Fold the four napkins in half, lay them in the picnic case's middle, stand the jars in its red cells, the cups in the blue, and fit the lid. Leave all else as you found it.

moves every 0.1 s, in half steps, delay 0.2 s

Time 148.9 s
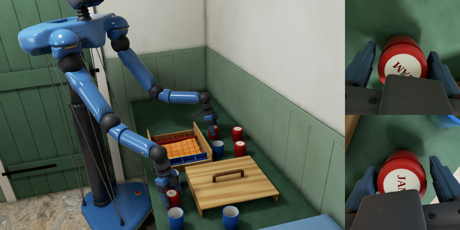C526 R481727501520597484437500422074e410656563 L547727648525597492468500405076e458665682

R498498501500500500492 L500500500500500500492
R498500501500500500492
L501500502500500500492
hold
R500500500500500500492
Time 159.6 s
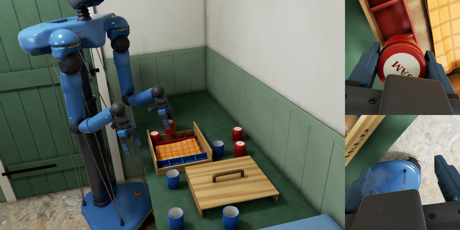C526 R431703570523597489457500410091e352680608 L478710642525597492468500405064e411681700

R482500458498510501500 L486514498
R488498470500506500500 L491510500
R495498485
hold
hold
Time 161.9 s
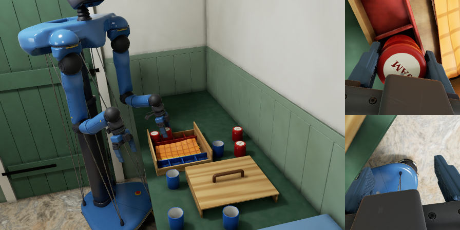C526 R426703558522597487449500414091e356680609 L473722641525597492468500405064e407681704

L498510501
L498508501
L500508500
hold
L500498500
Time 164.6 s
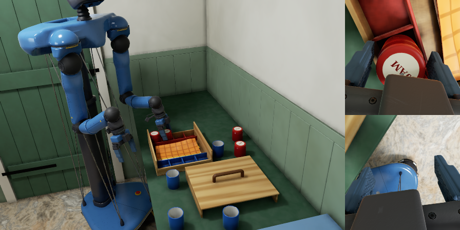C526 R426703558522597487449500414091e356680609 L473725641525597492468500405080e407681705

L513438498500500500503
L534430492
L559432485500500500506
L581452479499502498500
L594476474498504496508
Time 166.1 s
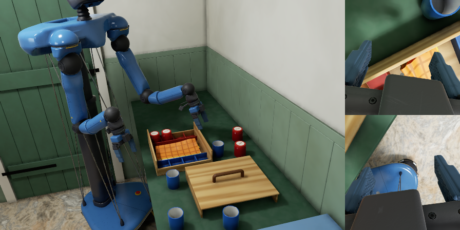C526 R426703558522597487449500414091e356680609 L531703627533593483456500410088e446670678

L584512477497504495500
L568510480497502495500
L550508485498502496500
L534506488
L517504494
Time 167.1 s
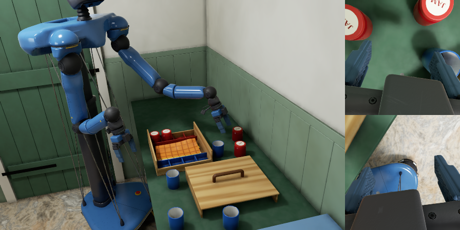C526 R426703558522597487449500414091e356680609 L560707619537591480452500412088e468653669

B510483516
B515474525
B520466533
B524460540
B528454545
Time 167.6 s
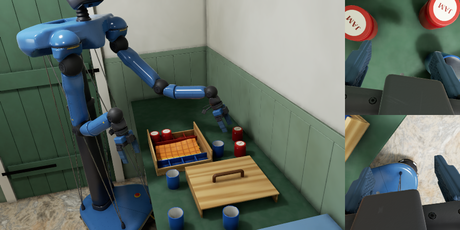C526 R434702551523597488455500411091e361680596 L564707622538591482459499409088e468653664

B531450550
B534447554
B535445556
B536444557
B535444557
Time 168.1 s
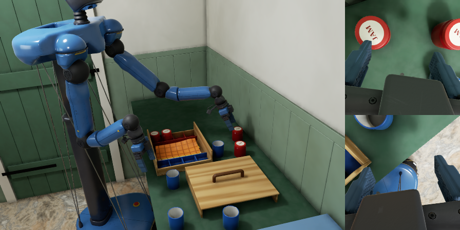C526 R460702533525597493473500404091e378680563 L572707627541591490477500403088e471653651

B534446555
B532449551
B529453547
B525458542
B521465536
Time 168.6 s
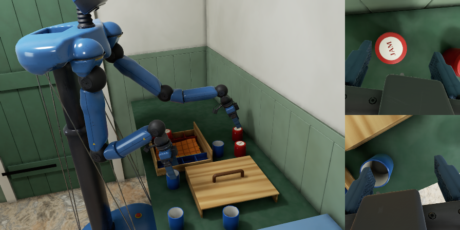C526 R489703519526597499493500400091e403680533 L581707635542591499497500400088e476653638

B517473528
B512481519
B506489511
hold
hold
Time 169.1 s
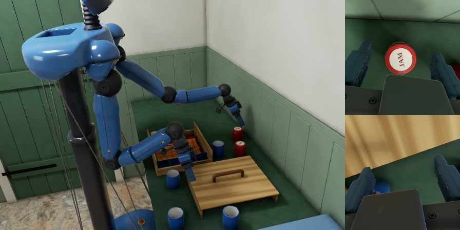C526 R505703516525597501503501400091e417680521 L584707640542591503507500400088e479653633

hold
hold
hold
hold
hold
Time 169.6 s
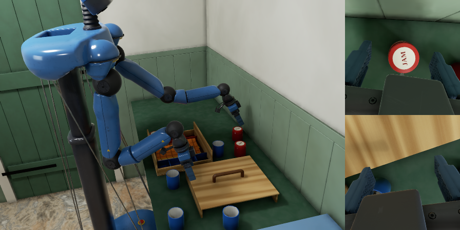C526 R504702517526597501503500400091e417680522 L583707640542591503507500400088e479653633

hold
hold
L498504500
L498512496
L499522494
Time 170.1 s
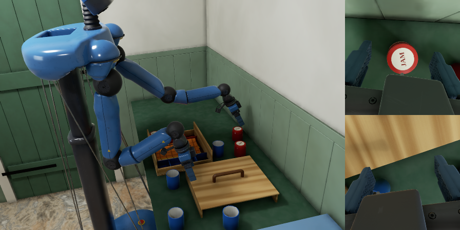C526 R504702516526597501503500400091e417680521 L584707640542591503507500400088e479653633

L501528494
L499534494
L498538496
L498542498500502500500
L500540498
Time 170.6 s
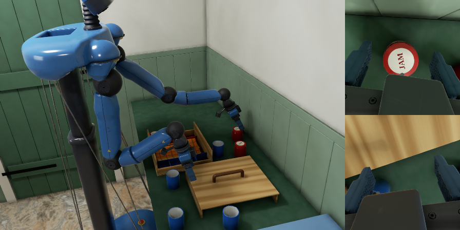C526 R504703516526597501503500400091e417680521 L583716639542591503507500400088e480653632

L500536500
L500530500
L500522500
L500514500
L498508500
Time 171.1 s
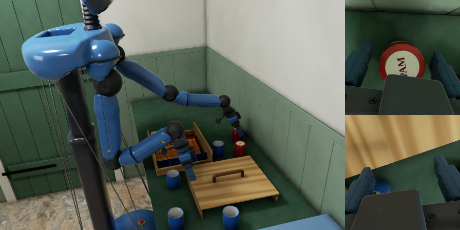C526 R504703516526597501503500400091e417680521 L584725638542591502506500400088e482650632

hold
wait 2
L500500500500500500492
hold
L500498500
L500498500500500500492
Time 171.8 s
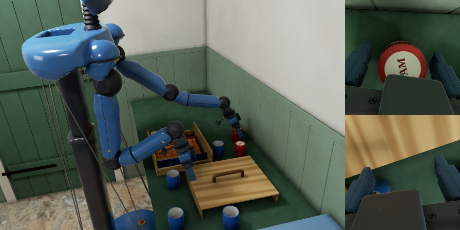C526 R504703516526597501503500400091e417680521 L583726638542591502506500400087e483649632

hold
L500500500500500500492
hold
L500500500500500500492
hold
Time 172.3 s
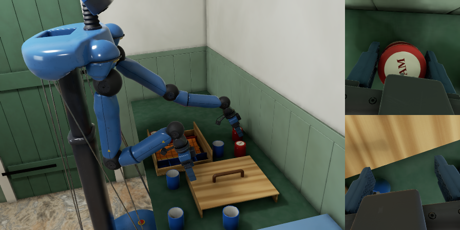C526 R504703516526597501503500400091e417680521 L583726638542591502506500400065e483649632

hold
hold
hold
L498486500
L496470502
L492450501
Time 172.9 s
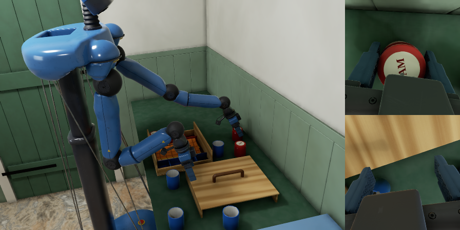C526 R504703516526597501503500400091e417680521 L583726638542591502506500400064e482650632

L484436502500498498500
L465428504
L448424510500498500500
L436432515500496500500
L428440516500496500500
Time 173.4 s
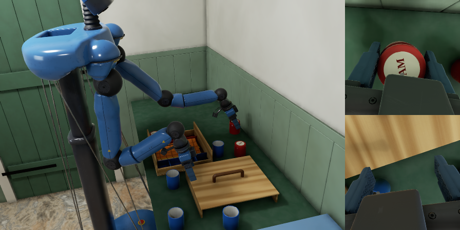C526 R504703516526597501503500400091e417680521 L578711639542591503507500400064e474658632

L419452517500496500500
L413462518500496500500
L407478517500494500500
L405490517500494500500
L406498515502496502500
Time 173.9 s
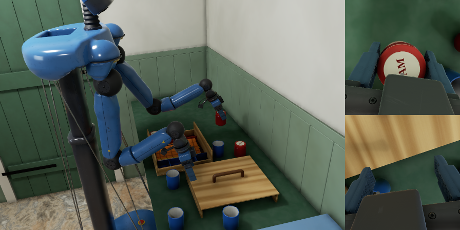C526 R504703516526597501503500400091e417680521 L554697644543590505512499401064e454671633

L406500515502496502500
L406500515500494500500
L404500513500494500500
L402500509500496500500
L403500505500496500500
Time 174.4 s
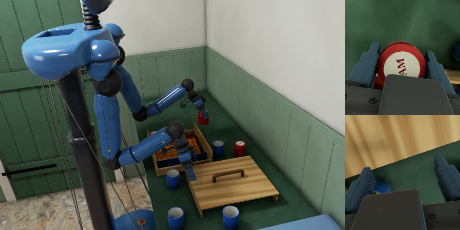C526 R504703516526597501503500400091e417680521 L528697648542591507516500401064e432679631

L405504499500496500500
L406512495500496500500
L412528492500496500500
L423544491
L442552493
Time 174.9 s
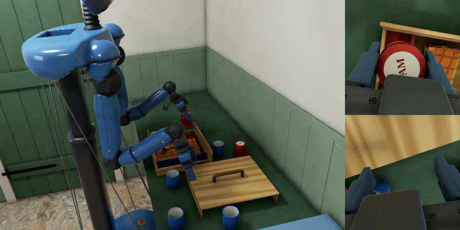C526 R504703516526597501503500400091e417680521 L502701647542590508520500402064e406681626

L464554494
L482546496
L492532499
L496514500
hold
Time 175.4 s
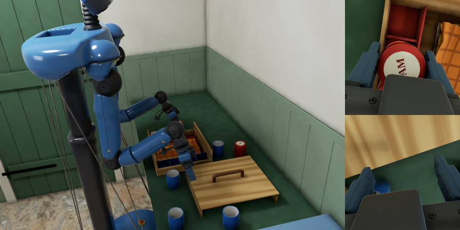C526 R504702516526597501503500400091e417680521 L493714646542590508520500402064e392678623

L498498500
hold
hold
L500500500500500502500
L500504500
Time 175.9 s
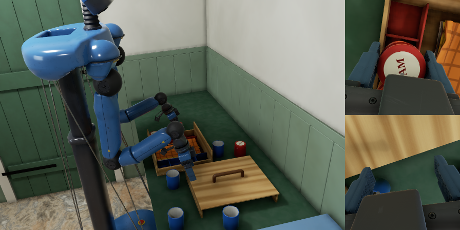C526 R504703516526597501503500400091e417680521 L493714646542590508520500402064e392678623

L498508500
L498508500
L498508500
L498508500
L498508500
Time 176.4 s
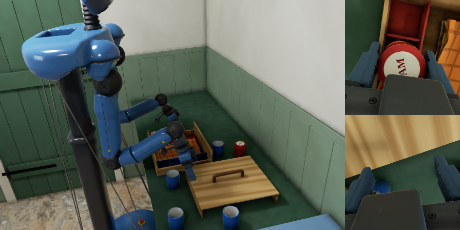C526 R504703516526597501503500400091e417680521 L493717646541591508520500402064e392678623

L500508500
L500510500
L498496500
hold
hold
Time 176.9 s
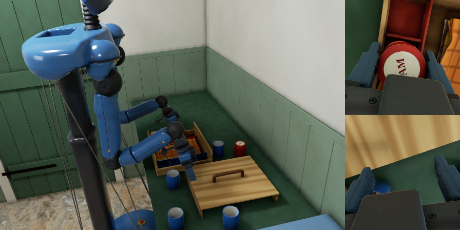C526 R504703516526597501503500400091e417680521 L493719646541591508520500402064e392678622

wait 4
L500496498
L502494498
hold
L502498500
L500504500
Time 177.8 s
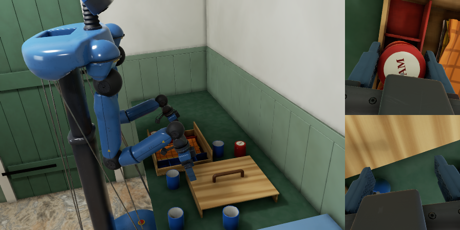C526 R504703516526597501503500400091e417680521 L493718646541591508520500402064e392678623

L500508500
L498510500
L498508500
L498508500
L500508500
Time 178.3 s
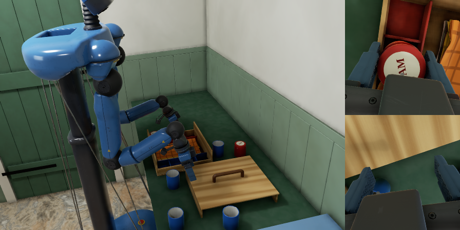C526 R504703516526597501503500400091e417680521 L493720646541591508520500402064e392678623

L500510500
L500510498
L498508498
L498508500
L500508500
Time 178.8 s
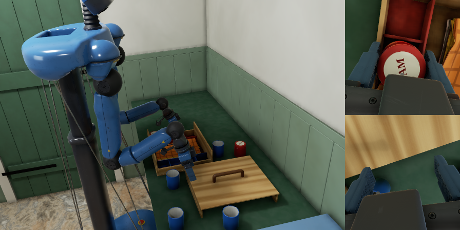C526 R504703516526597501503500400091e417680521 L493723646541591508520500402064e392678623

L500506500
hold
L500498500
hold
hold
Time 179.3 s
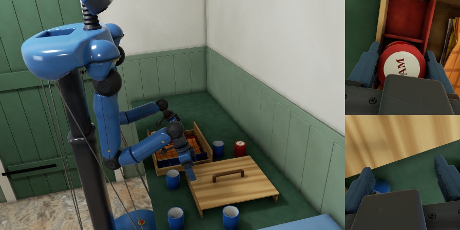C526 R504702516526597501503500400091e417680521 L493724646541591508520500402064e392678622

hold
hold
hold
L500500500500500500516
hold
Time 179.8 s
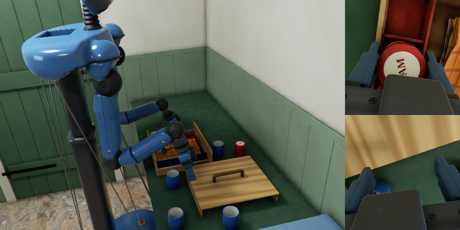C526 R504702516526597501503500400091e417680521 L493724646541591508520500402064e392678623

hold
hold
hold
hold
L498488500
L498472500
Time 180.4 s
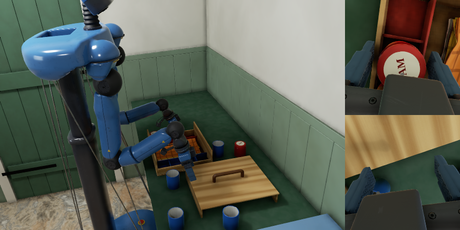C526 R504703516526597501503500400091e417680521 L493724646541591508520500402080e392678623

L500456500
L504444498500500502503
L521436494
L542434487500500500505
L561450479
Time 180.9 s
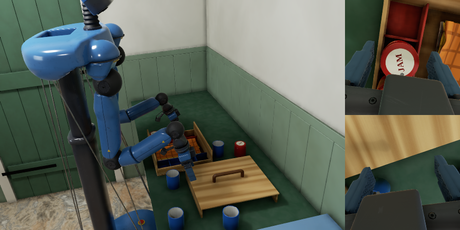C526 R504702516526597501503500400091e417680521 L494714646541591508520500402080e393678623

L574470472
L579486463500504500500
L580494457498508500503
L576498455498510500500
L574498452500512500500
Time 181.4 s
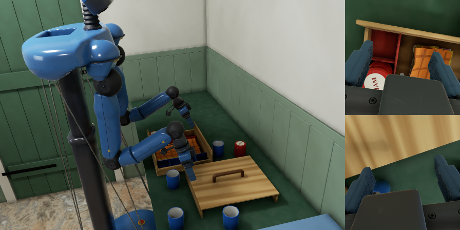C526 R504703516526597501503500400091e417680521 L514704637541591507517500402088e417681628

L574498450500512498500
L574498450500512498500
L574498450500512500500
L574498450498512500500
L574498450498512500500
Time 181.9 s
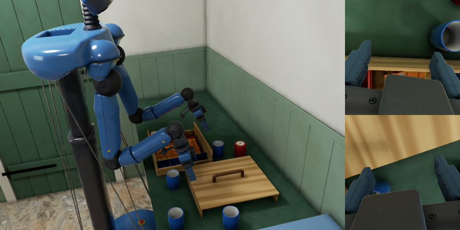C526 R504702516526597501503500400091e417680521 L535704623541591503506500400088e436678626

L574498452500510500500
L572502452500510498500
L572506452500510498500
L572510450500510500500
L572514452500510500500
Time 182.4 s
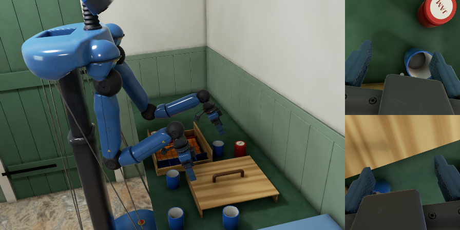C526 R504703516526597501503500400091e417680521 L554704611542591499497500400088e451673623

L572520454498508498500
L570528456498506498500
L561544465500504500500
L549558476
L527562489
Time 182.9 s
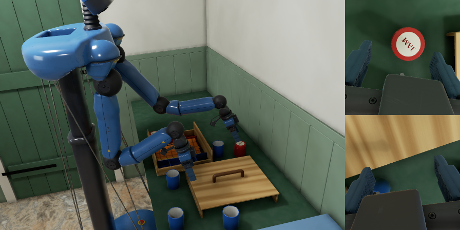C526 R504703516526597501503500400091e417680521 L575712598541591496490500401088e473658616

L510558497
L500546502
L498532502
L500516502
hold
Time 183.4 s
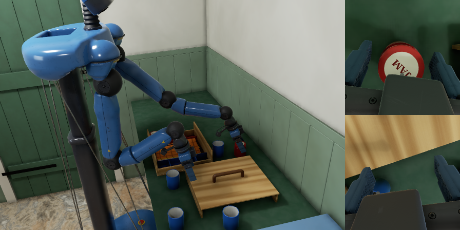C526 R504703516526597501503500400091e417680521 L579726596541591495490500401088e479652614

hold
hold
L498500500500500500492
hold
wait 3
L500500500500500500492
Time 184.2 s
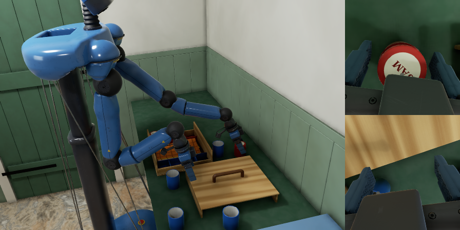C526 R504703516526597501503500400091e417680521 L579727596541591495490500401085e479652614

hold
L500500500500500500492
hold
L500500502500500500492
hold
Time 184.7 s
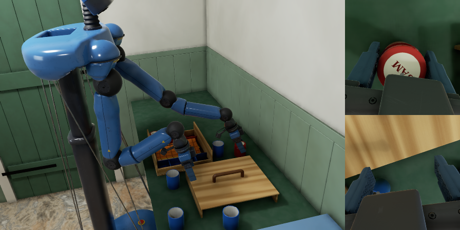C526 R504703516526597501503500400091e417680521 L579727596541591495490500401065e479651614

hold
hold
hold
L498486502
L498470502500502500500
L498450502
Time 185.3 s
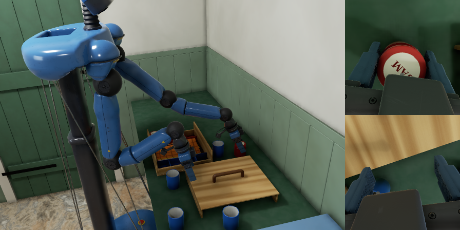C526 R504703516526597501503500400091e417680521 L578726596541591495490500401064e478652614

L493434505
L482422514500498498500
L473416525500496498500
L461424538500494500500
L452434547500494500500
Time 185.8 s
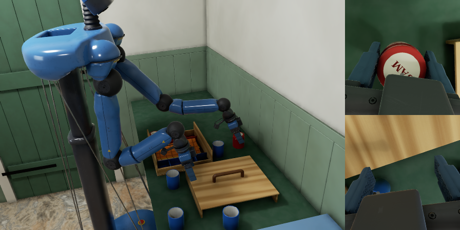C526 R504703516526597501503500400091e417680521 L575709600542591496490500400064e472659617

L441454555500492500500
L434474563500490500500
L430486564500488500500
L428490564500488500500
L428492564500490502500
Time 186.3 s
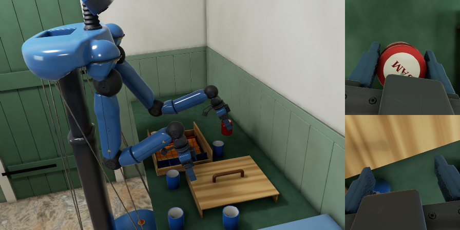C526 R504703516526597501503500400091e417680521 L561698613542591499497500400064e462667622

L428494562500490502500
L426494562500488500500
L424496562500488500500
L424498560500490500500
L423498557500490500500
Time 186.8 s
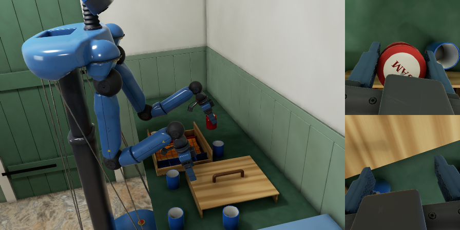C526 R504703516526597501503500400091e417680521 L539696632542591503509499400064e442676628

L419500555502490500500
L420504549502490500500
L429506542500492500500
L442506533500494500500
L457506525500494500500
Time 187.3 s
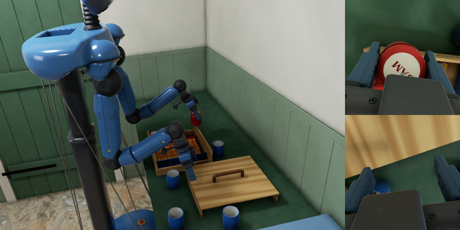C526 R504703516526597501503500400091e417680521 L518697646542591507517499401064e423680630

L470506517
L483510508
L494516501
L498524500
L500530500
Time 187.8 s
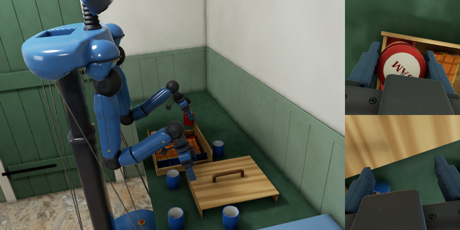C526 R504703516526597501503500400091e417680521 L511700650541591508520499402064e416681628

L500534500
L498536500
L498536500
L500532500
L500526498
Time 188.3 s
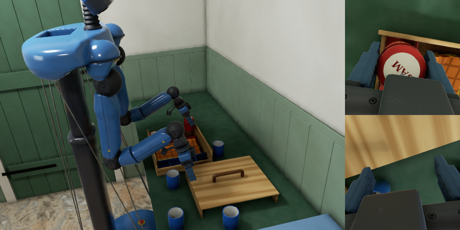C526 R504703516526597501503500400091e417680521 L511710650542591508520499402064e412681627

L500518498
L500508500
hold
hold
hold
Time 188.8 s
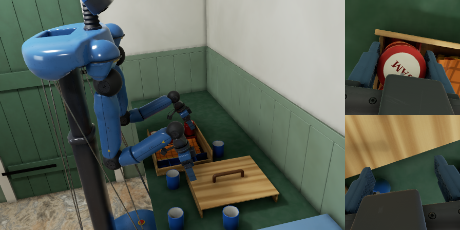C526 R504703516526597501503500400091e417680521 L511715650541591508520499402064e411681627

L500498498500498502500
L500500498
L500504498
L498508498
L498508498
L498508500
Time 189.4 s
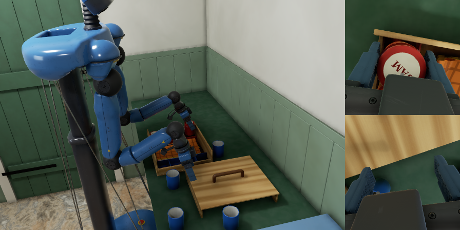C526 R504703516526597501503500400091e417680521 L511717650541591508520499402064e411681627

L500508500
L500510500
L498508500
L498508500
L500508500
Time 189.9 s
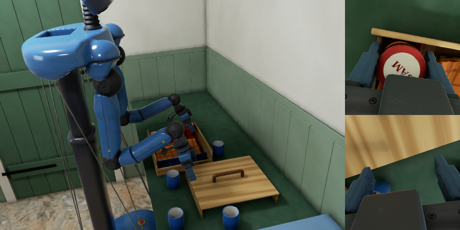C526 R504703516526597501503500400091e417680521 L511720650541591508520499402064e411681627

L500508500
L498508500
L498508500
L498508500
L500510500
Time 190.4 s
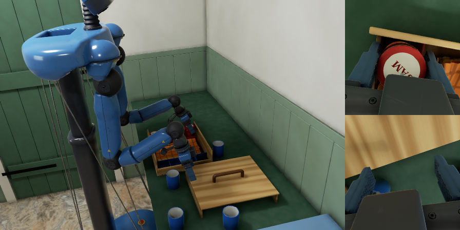C526 R504703516526597501503500400091e417680521 L511723650541591508520499402064e410681627

L500510500
L500506500
L498502500
hold
hold
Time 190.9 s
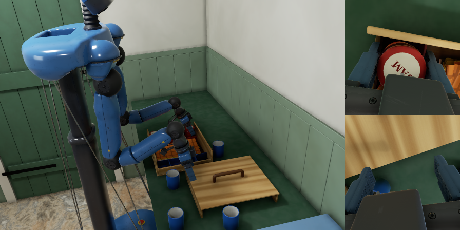C526 R504702516526597501503500400091e417680521 L511725650541591508520500402065e410681627

L500498500
hold
hold
hold
L500500500500500500516
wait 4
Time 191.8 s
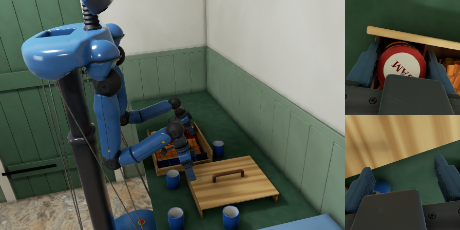C526 R504703516526597501503500400091e417680521 L511725650541591508520500402080e410681627

hold
L498490500
L498478500
L498462498
L498446496500500500503
L505432489
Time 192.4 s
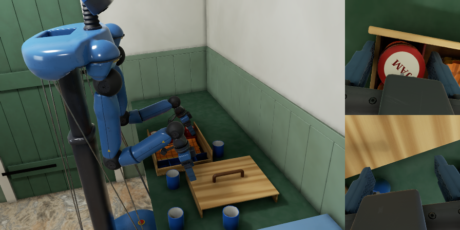C526 R504703516526597501503500400091e417680521 L511722650541591508520499402080e410681627

L513430477500500502506
L525446459500502502500
L539468442502504504500
L548486435501508506500
L552494432499512508503
